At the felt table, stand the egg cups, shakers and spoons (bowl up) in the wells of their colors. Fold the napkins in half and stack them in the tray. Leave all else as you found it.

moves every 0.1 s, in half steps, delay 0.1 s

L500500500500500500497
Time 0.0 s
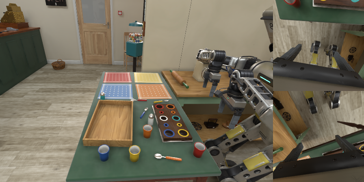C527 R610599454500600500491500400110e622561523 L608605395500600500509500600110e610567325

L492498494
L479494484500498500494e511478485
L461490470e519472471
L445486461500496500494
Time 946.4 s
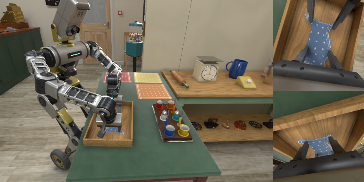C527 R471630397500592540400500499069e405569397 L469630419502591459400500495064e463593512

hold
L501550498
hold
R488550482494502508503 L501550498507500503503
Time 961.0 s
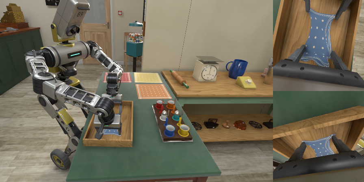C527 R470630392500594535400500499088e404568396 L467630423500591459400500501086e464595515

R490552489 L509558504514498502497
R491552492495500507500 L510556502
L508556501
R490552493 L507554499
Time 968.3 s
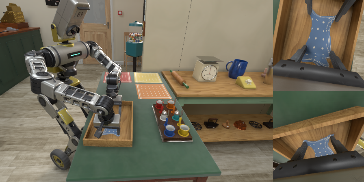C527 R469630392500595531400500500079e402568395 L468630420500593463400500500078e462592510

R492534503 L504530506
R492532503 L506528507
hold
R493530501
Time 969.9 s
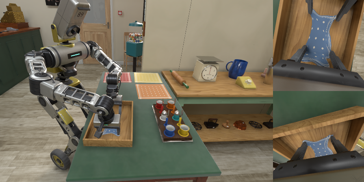C527 R469630392499595532400499500080e401567394 L468630421500594465400500500078e463592511

R496502500 L502500501
R496502500
L500500500
hold
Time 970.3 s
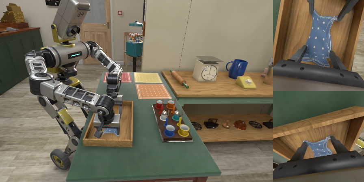C527 R469630392498595532400498499080e401567394 L468630421500594466400500499078e463592511

L500500500
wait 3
L498504499
hold
hold
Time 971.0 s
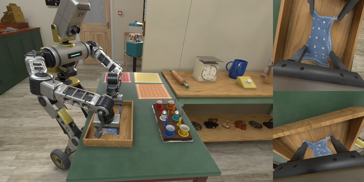C527 R469630392498595532400498499080e401567394 L468630421500594466400500499078e463592511

hold
R501498498 L501498507
R499494497 L500492515
R500490496 L500486526
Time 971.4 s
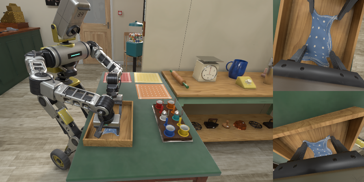C527 R469630392498595532400498499080e401567394 L468630422500594466400500500078e463592511

R501486494 L499482532
R501482494 L502480536
R501482494 L501480538
R501484494 L499482532
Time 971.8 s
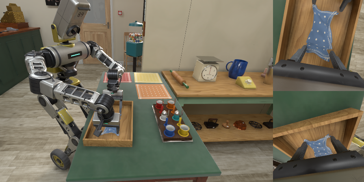C527 R468627391497595532400498499080e401566394 L468625429500594465400500499078e467593517

R501488494 L500486526
L500492515
hold
hold
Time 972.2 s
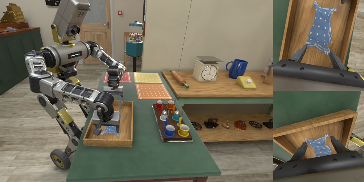C527 R469624390498595532400498499080e402565394 L468623434500594466400500499078e469594521

hold
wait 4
R500500511503502499500 L501500498498500499500
R499500522505502498496 L500500496496502500500
R497498532507502499500 L500502496494504499500
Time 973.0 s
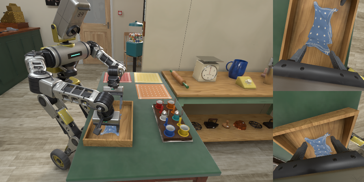C527 R469625391498594533400498500080e401565394 L468623433500594465400500500078e469594521

R499496539509502500495 L500502496492506499500
R499496543510502498500 L499502493491506500500
R498496545510504498497e487496490 L500500491491506500497
R498496545510504498500 L500500491491506500500
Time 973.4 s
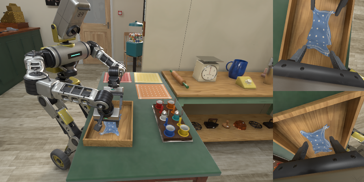C527 R468624400500592539400499502070e398566392 L468623432498591459400500504078e469595523

R500494546510502498500 L499500493491506500500
R498498545509502500500 L498502495493504501500
R498500545509502500500 L499504493496502500500
R501504544 L501506494496502500500
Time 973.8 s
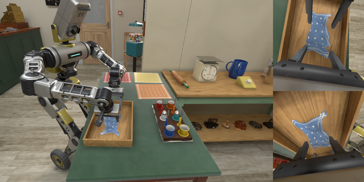C527 R468623409502589545400500504070e396566391 L468623431497589454400500507075e469597524

R502506540503502499497 L499506493
R501508538 L501506494
R500508530 L500506496
R501506522 L499506497
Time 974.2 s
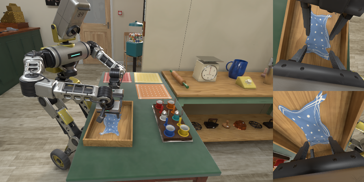C527 R468624418503588547400500505067e395567390 L468624429496588453400500508075e468598524

R502504516 L499504497
R500502509
hold
hold
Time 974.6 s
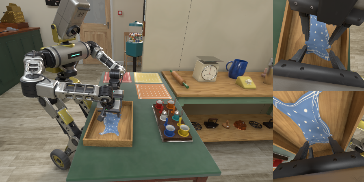C527 R468625421503588547400500505067e395567390 L467625429496588453400500508075e468598524

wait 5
R500504500 L500502500500502500500
R500506500 L500506500
R500510500500498500500 L500510500
R500512500e506500502 L500512500
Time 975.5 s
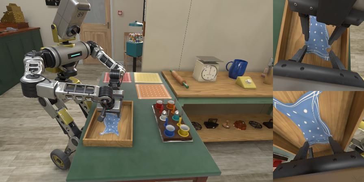C527 R468626421503588547400500505067e395568391 L467626429496588453400500509075e468598524

R500514500e504500502 L502514501
R500512500e502504501 L502514501
R500512500e502504501 L500514500
R501510498 L500510500
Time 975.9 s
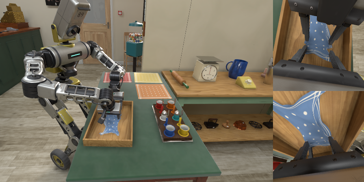C527 R468629421502588547400500504067e396568391 L468629429496588453400500509075e467599524

R500508500 L500508500
R500506500 L500506500500500500497
L500504500500500500496
hold
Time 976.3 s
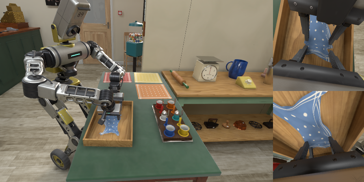C527 R468630421502588547400501504067e396569391 L467630429496588453400500509071e467600524

L500502500502500501503
R500504500
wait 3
R500506500 L500504500
R500512500 L500510500
R500518500 L500516500500500500500
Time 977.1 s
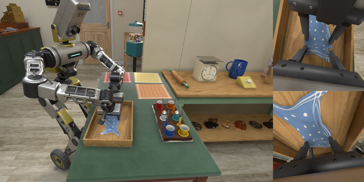C527 R468630421502588547400500504067e396569391 L467630429496588453400500509074e467600524

R500524500 L500522500
R500528500 L500528500
R500532500 L500532500
R500534500499500502500 L500536500
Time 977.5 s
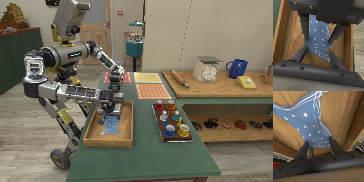C527 R468630421502588547400500504067e397569391 L467630429496588452400500509074e467600525

R500536500500500504500
R500538500500500504500 L500538500
L500540500
hold
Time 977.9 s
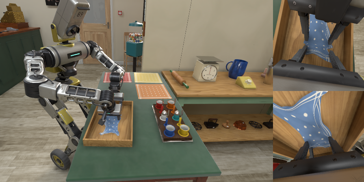C527 R468630421502588548400500504066e397570392 L468630429496587451400500509074e467600525

hold
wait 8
R497540501 L500542504507500503500
R497542501 L499544508507500503503
L500544511510498502500
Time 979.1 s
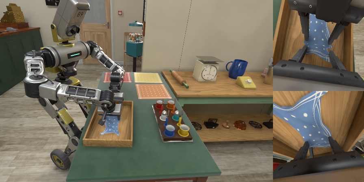C527 R469630421502588548400500504066e397570392 L467630429495587451400500509076e467601525

R497544501 L503546514
L502546516512498503500
L502548520
L502548520512498503500
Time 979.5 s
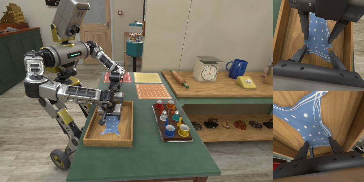C527 R469630421502588548400500504066e398570392 L467630429496587451400500508077e467601526

L504548521514498504503
R496544498
hold
hold
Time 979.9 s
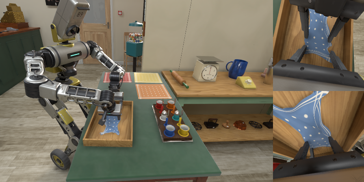C527 R469630421502588548400500504066e398570392 L467630431496587451400500508079e467601527

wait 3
L504550515
L504550517513496501500
L504552521515496500503
L504552521
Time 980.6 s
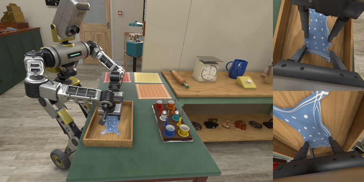C527 R469630421502587549400500504066e398570392 L467630431497587451400500507079e467602527

L506552522515498500500
L505550524
L505550524515498500500
L505550524
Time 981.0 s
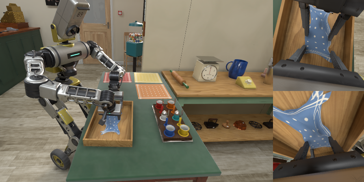C527 R469630421502587549400500504066e398570392 L467630433497588452400500506081e468602528

L506550522515498500500
L505550519514498502503
hold
hold
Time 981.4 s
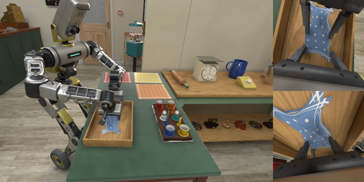C527 R469630421502587549400500504066e398570392 L467630435498589454400500505083e468602529

hold
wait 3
R494546493 L505550518513498499500
R494546493495500507500 L505550519515498500504
L506548522
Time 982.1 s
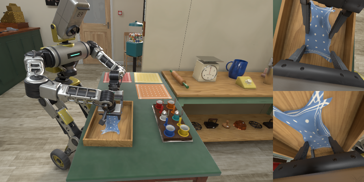C527 R469630422502587549400500504066e398570392 L467630435498589454400500504083e468602529

L505548524515498500503
L505550524
L505550524515498500503
R495544491 L504550526
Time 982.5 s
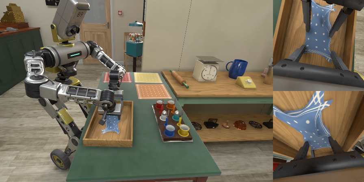C527 R469630422502587549400500504066e398570392 L467630437499589455400500504088e468602530

L504550526515498500500
L505550524
hold
hold
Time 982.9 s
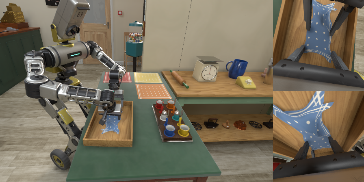C527 R469630422501587549400500503066e398570392 L467630438499590455400500503088e469602531

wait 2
L505550519515500500503
R494546489 L506548522517498501500
L504548526517498501503
R494546489 L504548526
L503548528517498501503
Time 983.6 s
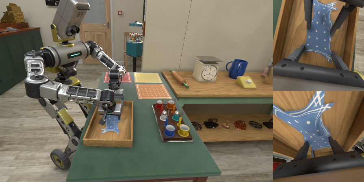C527 R469630422501587549400500503066e398570392 L467630439499590457400500502090e469602531

L505548528
L502550529517500501503
L502550529517500501500
L502550529
